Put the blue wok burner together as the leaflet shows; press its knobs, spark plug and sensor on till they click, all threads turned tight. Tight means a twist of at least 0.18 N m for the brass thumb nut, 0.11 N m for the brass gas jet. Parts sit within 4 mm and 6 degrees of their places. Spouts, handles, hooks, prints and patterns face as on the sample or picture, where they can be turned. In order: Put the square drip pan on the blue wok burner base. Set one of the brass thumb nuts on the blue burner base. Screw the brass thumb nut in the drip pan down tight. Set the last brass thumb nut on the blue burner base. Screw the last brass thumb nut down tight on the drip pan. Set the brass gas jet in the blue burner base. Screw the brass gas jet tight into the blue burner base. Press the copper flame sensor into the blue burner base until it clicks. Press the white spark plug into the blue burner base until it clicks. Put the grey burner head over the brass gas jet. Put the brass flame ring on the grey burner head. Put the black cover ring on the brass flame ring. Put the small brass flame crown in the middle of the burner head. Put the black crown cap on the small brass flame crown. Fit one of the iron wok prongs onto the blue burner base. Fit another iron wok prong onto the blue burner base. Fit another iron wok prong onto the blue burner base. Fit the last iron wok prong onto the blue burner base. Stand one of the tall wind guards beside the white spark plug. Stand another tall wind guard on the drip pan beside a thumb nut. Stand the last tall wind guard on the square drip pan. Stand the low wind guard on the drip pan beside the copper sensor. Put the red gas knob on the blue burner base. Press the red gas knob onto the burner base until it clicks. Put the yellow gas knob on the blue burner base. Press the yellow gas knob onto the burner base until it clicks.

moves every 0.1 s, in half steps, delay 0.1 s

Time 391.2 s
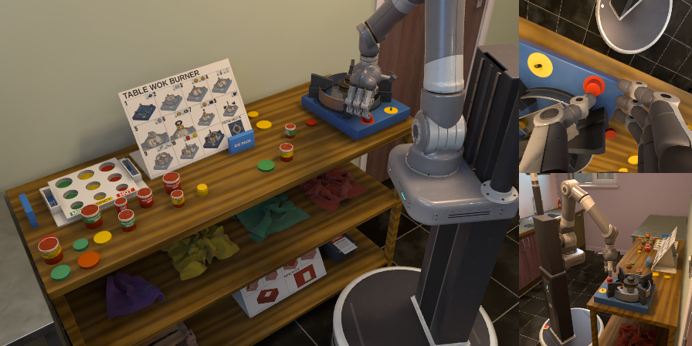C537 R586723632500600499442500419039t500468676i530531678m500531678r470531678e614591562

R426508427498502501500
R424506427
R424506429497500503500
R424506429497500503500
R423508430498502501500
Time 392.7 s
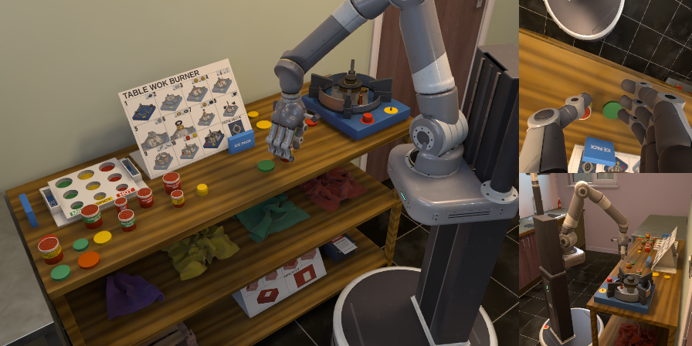C537 R517728581497600495438495421049t500463676i530535678m500535678r470535678e592595563

R403506462
R402506464498500501500
R402506466497502503500
R402504466
R402504466
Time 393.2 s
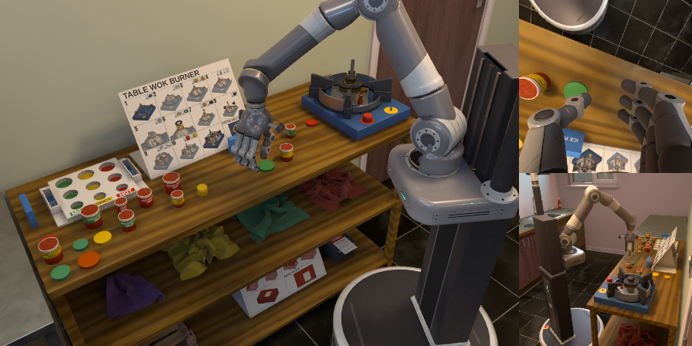C537 R490730571496600494437493422049t500463676i530535678m500535678r470535678e574605567

R402506466499500502500
R404506466499502504500
R406506467
R411508469
R419512471499500502500e444558493
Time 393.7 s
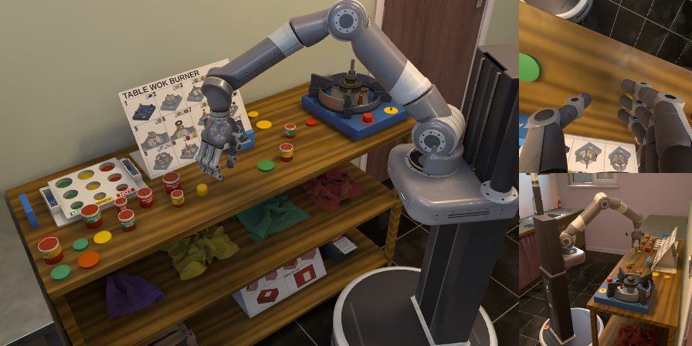C537 R463731562495600493436492423049t500463676i530535678m500535678r470535678e555618566

R441518480e459546498
R466522489e476530497
R487514494e490514497
R498506499499502502500e500502500
hold
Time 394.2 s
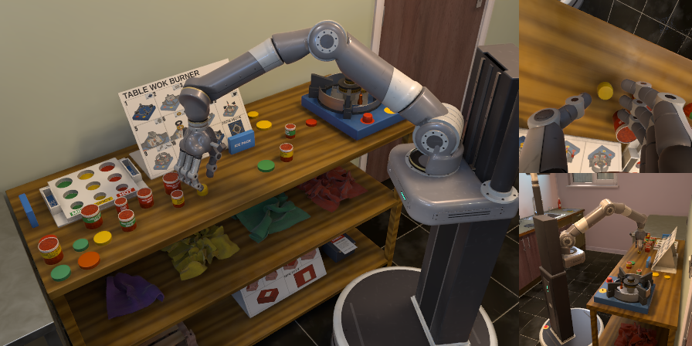C537 R449736558495600493437491423049t500463676i530535678m500535678r470535678e544630564

R500498500
hold
R500508500499506502500
R502516501499512502500
R502528501500510500500
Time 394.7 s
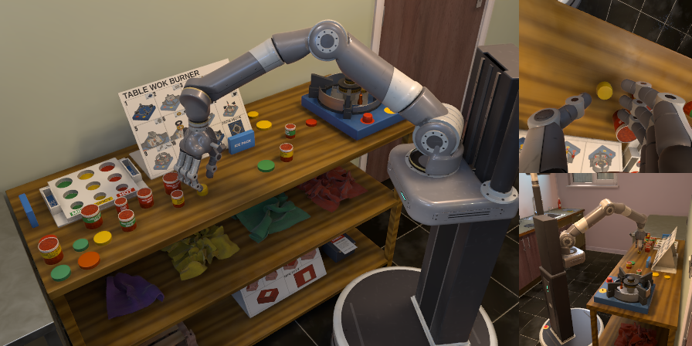C537 R449736558494600493435490425049t500463676i530535678m500535678r470535678e545629564

R500534500500506500500
R500532500500504500500
R500522500
hold
hold
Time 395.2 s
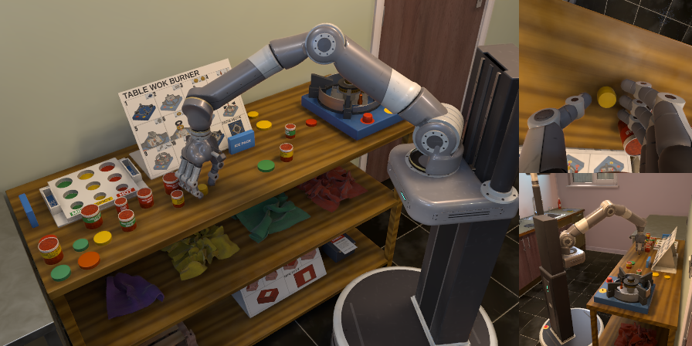C537 R449744558493600493430490429049t500463676i530535678m500535678r470535678e543632564

hold
R500500500
Rt500504500i500495500m500495500r500495500
Rt500512500i500488500m500488500r500488500
Rt500503500i500498500m500498500r500498500
Rt500502500i500497500m500498500r500498500
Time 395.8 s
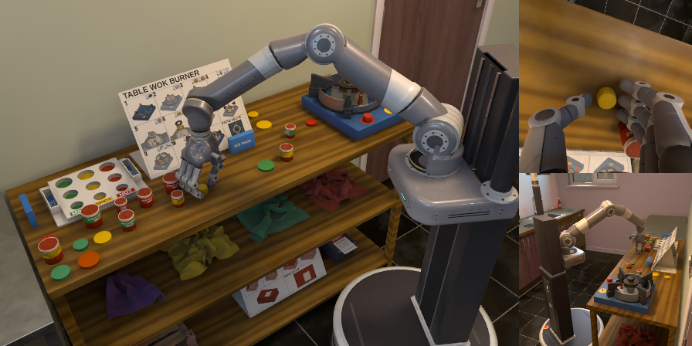C537 R449744558493600493430490429045t500464676i530533678m500533678r470533678e543632564

Rt500505500i500496500m500495500r500495500
Rt500505500m500494500r500494500
hold
Rt500501499i500499499m500499499r500500499
Rt500504498i500499499m500497498r500500499
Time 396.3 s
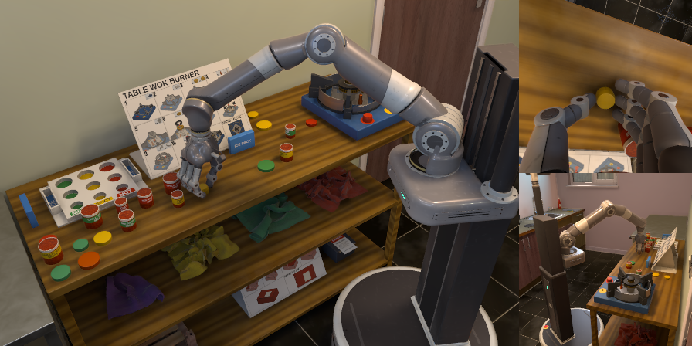C537 R449744558493600493430490429032t500471676i530524678m500526679r470524678e543632564

Rt500507498i500498499m500495498r500498499
Rt500507498
Ri500497500m500494499
Rm500493499r500498500
hold
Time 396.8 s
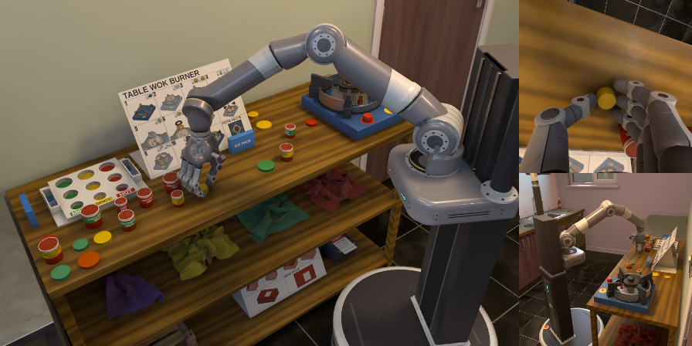C537 R449744558493600493430490429030t500473675i530522677m500527678r470522677e543632564

Rm500492498r500498500
R502498501t500506499i500499500m500491498
R511482504
R526466510
R556462521500498500500
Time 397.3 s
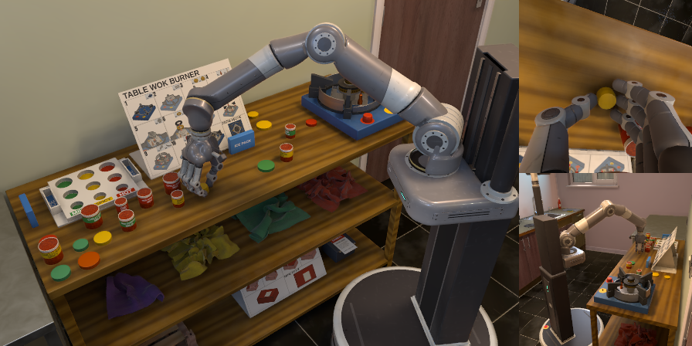C537 R450743558493600493430490429030t500474675i530520678m500527679r470520677e544630564

R582468531t500506498i500498499m500490497r500499499
R595474537500498500500
R599480539
R601486539499498498500
R603486540499496498500
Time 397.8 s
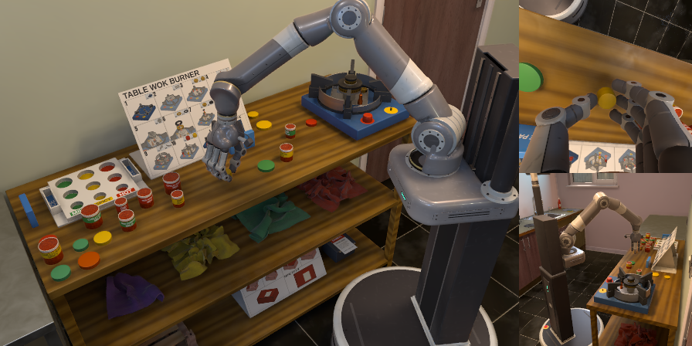C537 R472734566492599493431490428030t500474675i530518677m500527679r470519676e561614568

R603486540
R601486539501498498500
R601486539501498498500
R601486539499498498500
R601484539499498498500
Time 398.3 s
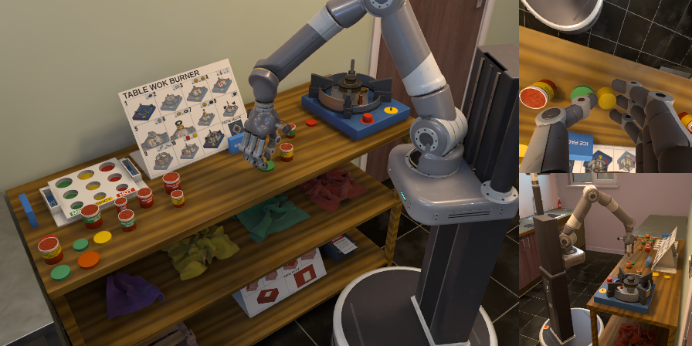C537 R500731576492599493433490426030t500474675i530518677m500527679r470519676e582601568

R600486541501498498500
R600486541501498498500
R599486545499498498500
R596484548499496498500
R596484550
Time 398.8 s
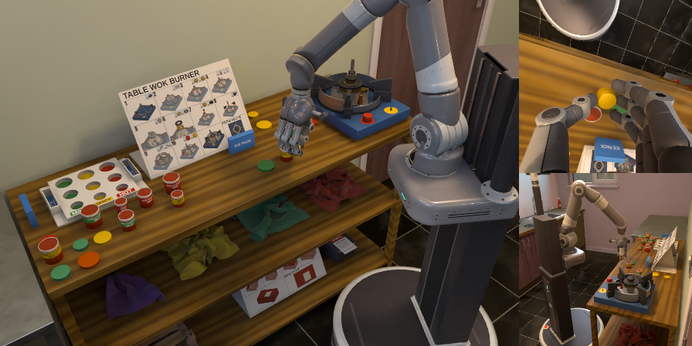C537 R528727587493599493435490425030t500474675i530518677m500527679r470519676e600593560

R594484554501498498500
R593484558501498498500
R591486559501498498500
R588486562501498498500
R586484566501498498500
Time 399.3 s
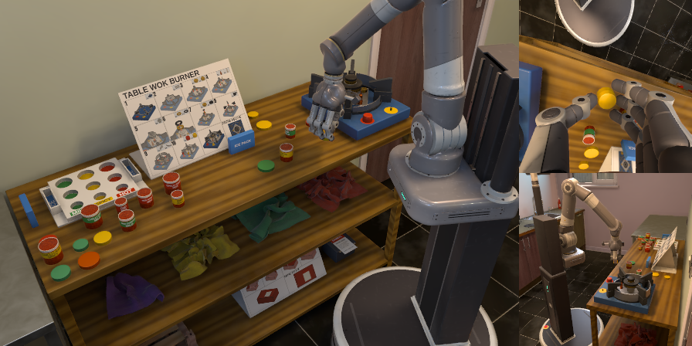C537 R554723602493599492437490423030t500474675i530518677m500527679r470519676e610589552

R584484568501496498500
R581484571
R580484573501498498500
R580484575501498498500
R580484575500498500500
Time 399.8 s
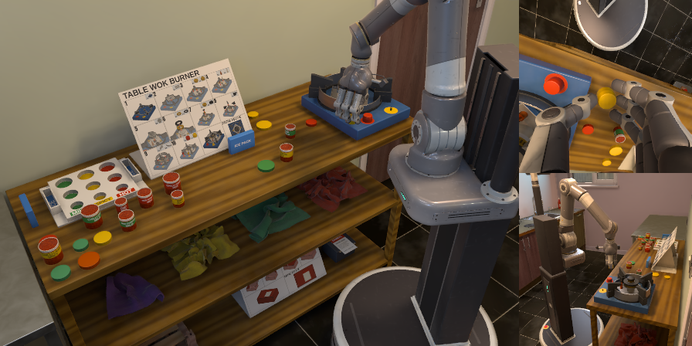C537 R578718620493599492439490422030t500474675i530518677m500527679r470519676e614589554

R580484575500498500500
R580484575501498498500
R578486572501496498500
R578486572
R575494571
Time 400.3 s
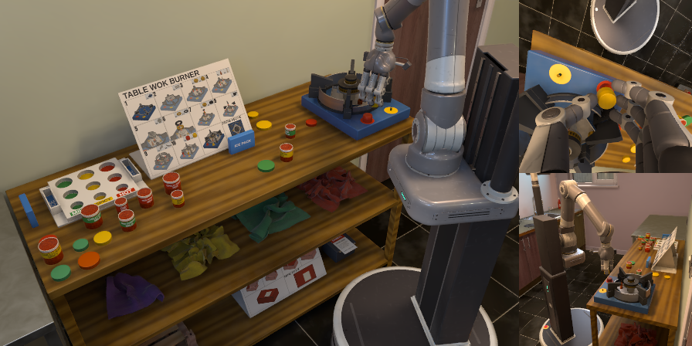C537 R600714640493599491441489420030t500474675i530518677m500527679r470519676e618592564

R570506565501498498500
R555530552
R539550537
R519554518
R505546506
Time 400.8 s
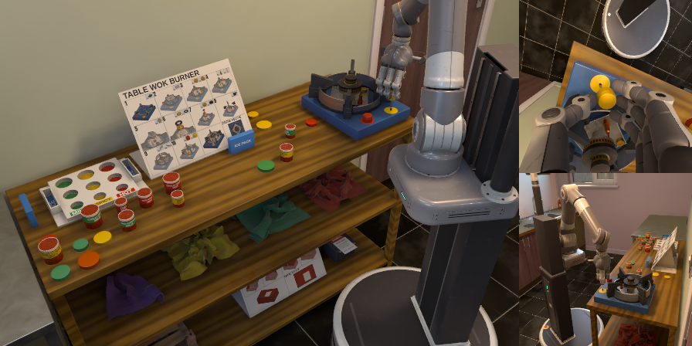C537 R617717655494599491442489419030t500474675i530518677m500527679r470519676e623597578

R500526500
hold
Rt500505499m500489497r500500501
R499498498
hold
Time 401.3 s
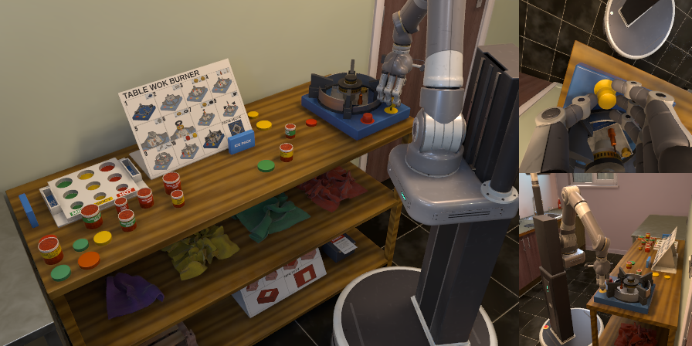C537 R618725656494599491442490419030t500474675i530518677m500527679r470519676e623599582

hold
R500502500498498499500t500505499i500501500m500491497
R500506500494498500500
R498510499494500500500t500504499m500492498r500501500
R500510500496500501500i500501501
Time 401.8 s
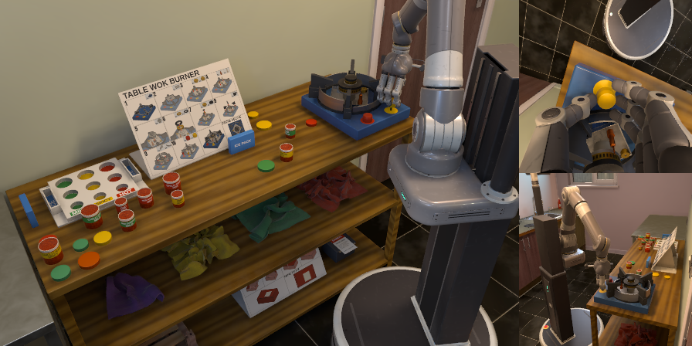C537 R618726656494599489443488419030t500473676i530519677m500527679r470519677e623600583

R500510500m500492498
R500510500
R500510500
R501510498
R501508498t500504499m500493498
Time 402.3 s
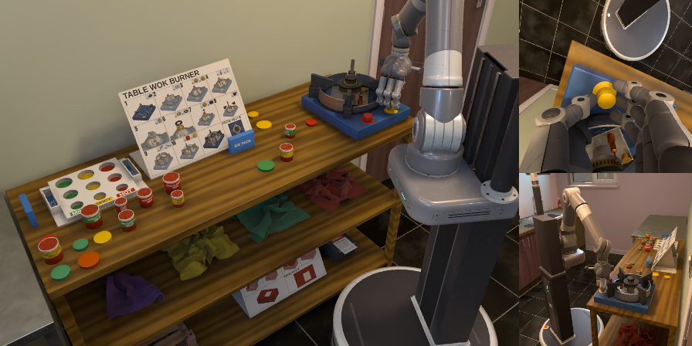C537 R618729656494599487443486419030t500473676i530520678m500527679r470520677e623601585

R500508500
R500508500
hold
Rt500503499
hold
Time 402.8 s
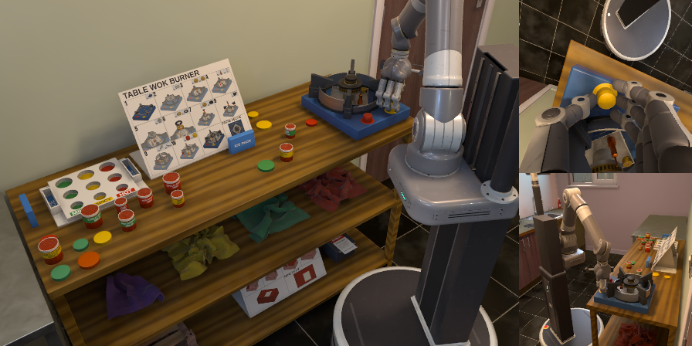C537 R618730656494599488443486419030t500473676i530520678m500527679r470520677e623602586

hold
R500500500t500502500m500496499
Rt500501500m500500501
Rt500499500i500502500m500502500r500502500
R500500500t500497500i500503500m500503500r500503500
Rt500495500i500505500m500504499r500505500
R500498500t500492500i500511500m500507499r500510500
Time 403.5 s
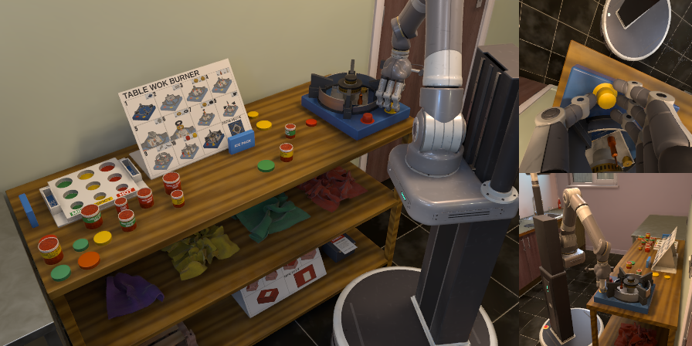C537 R618730656494599487443486419033t500472676i530521678m500529679r470521677e623602586

R500486500t500494499m500504499
R500474500t500496500m500501500r500507501
R500470500t500499500m500499500
R500474500
R500484500r500501500
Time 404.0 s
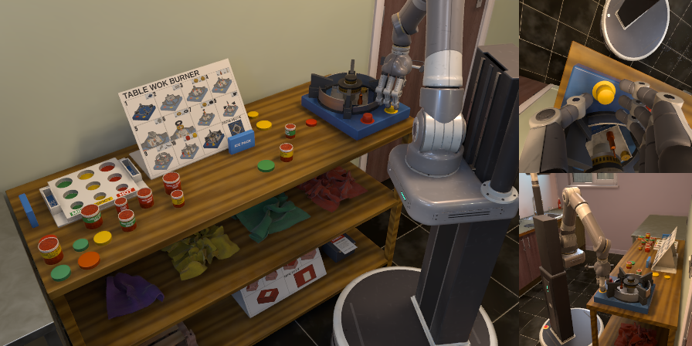C537 R618726656494599488443486419045t500465676i530532678m500533678r470531678e623600584

hold
hold
hold
R499500498502500499500t500505500i500496500m500494500r500495500
R499500498507500496500
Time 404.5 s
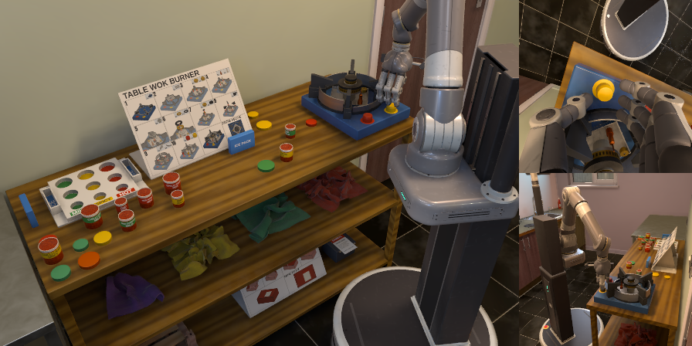C537 R618724656494599488443487419044t500465676i530532678m500533678r470532678e623600583

R499500498509500497500t500505500i500496500r500495500
R499500498509500497500t500505500i500496500m500494500r500495500
R501500498507500496500t500505500i500496500m500494500r500495500
R499498498507500496500t500505500i500496500r500495500
R499500496507500496500t500505500i500496500m500494500r500495500
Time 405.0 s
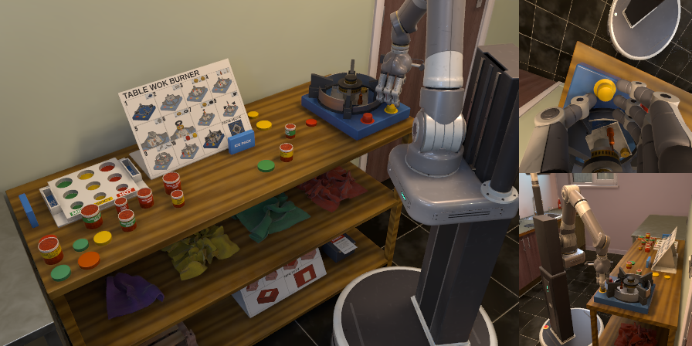C537 R618724656498600495442495418028t500473676i530526678m500524678r470524678e622598579

R499500498507500496500t500505500i500496500m500494500r500495500
Rt500505500i500496501m500494500r500495500
R500500500t500505500i500496501m500494500r500495500
Rt500505500i500496500m500494500r500495500
Rt500505500i500494500m500494500r500495500
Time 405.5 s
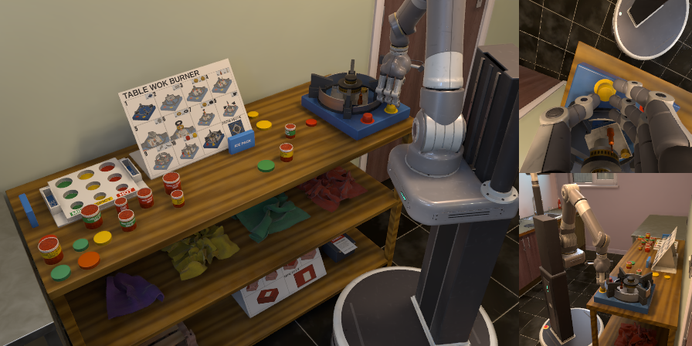C537 R618724655500600499442499418013t500479676i530520679m500516678r470518678e621596576

Rt500505500i500494500m500494500r500495500
Rt500505500i500495500m500494500r500495500
R500506500t500505500i500494500r500495500
R500510500t500505500i500494500r500495500
R500512500t500505500i500494500r500495500
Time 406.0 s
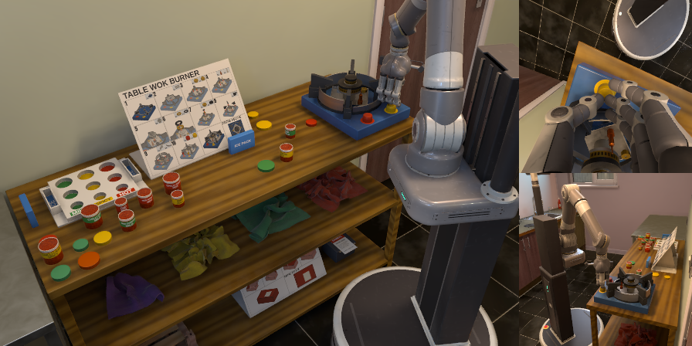C537 R618725655500600499442499418000t500485676i530514678m500508679r470511678e621596577

R500512500t500501499i500499499m500498499r500499499
R501516498t500505498i500498499m500495499r500498499
R501522498500500500500i500499499
R500526500i500498499m500495499
R500530500t500507497
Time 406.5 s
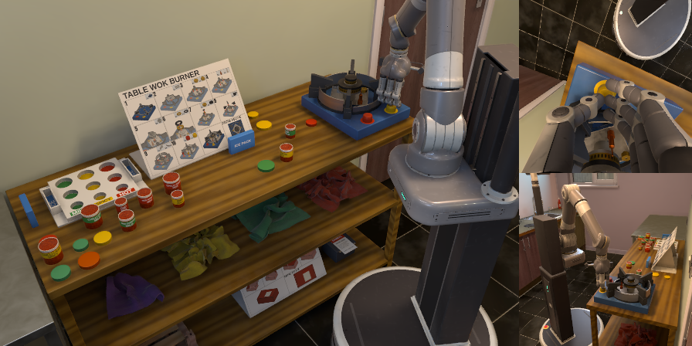C537 R618726655500600500442500418000t500486676i530508678m500508678r470507677e621597577

R500530500
R500528500t500509496i500498499m500495499r500498499
hold
Rt500510496m500493499r500498499
R501524498t500510496m500493500
R499514498t500506497i500502500m500497500r500502500
R501500498t500499499i500508501m500504501r500509501
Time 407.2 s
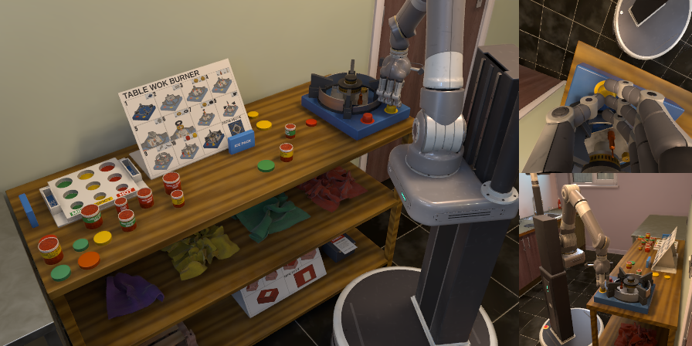C537 R618726655500600500442500418000t500487676i530506676m500508677r470505676e621597578

R500482500t500494500i500511502m500510502r500513502
R499468498t500493501i500510502
R499472498t500494501i500506501m500507501
hold
Rt500498500
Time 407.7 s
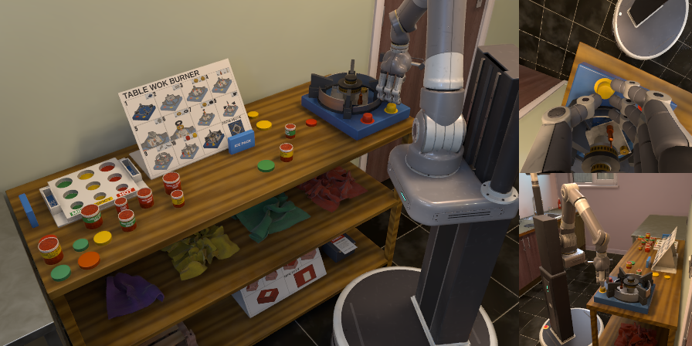C537 R618722655500600500442500418013t500481676i530517678m500517678r470517678e621596575

hold
R500496500t500496500i500503500m500504500r500503500
R500482500t500488500i500512500m500512500r500512500
R499462498t500480500i500520500m500520500r500520500
R498438493t500474500i500525500m500525500r500525500
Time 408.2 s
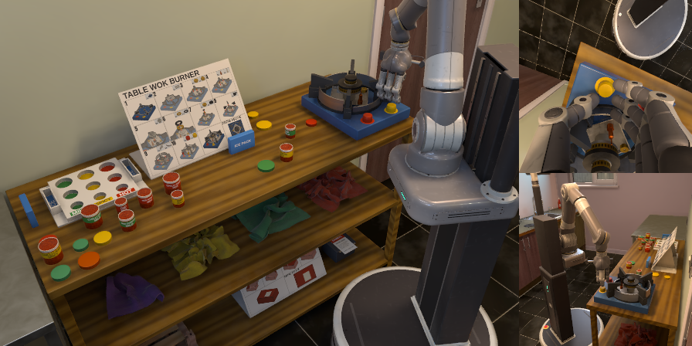C537 R618719655500600500442500418026t500474676i530524678m500524678r470524678e621595574

R498418493t500472500i500528500m500528500r500528500
R498408493t500471500i500528500m500528500r500528500
R498406493500500500500t500476499i500522499m500522499r500523499
R496408493i500514499r500514499
R498414493t500492499
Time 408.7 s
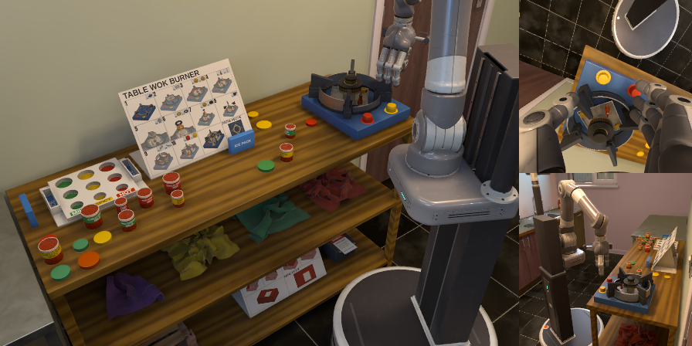C537 R617695653500600501442500418100t500438676i530561678m500561678r470562678e620591562

R497434495
R499456498
R498478499
R500494500
hold
